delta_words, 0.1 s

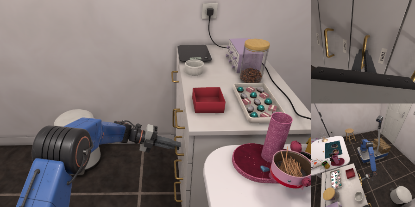R 75 844 904, 94 34 -1, 34 -94 0, 10. Camera 1362, -2 55 83, 100 3 0

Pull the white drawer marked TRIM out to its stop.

R left 11 down 1 tipaway 0 close 10
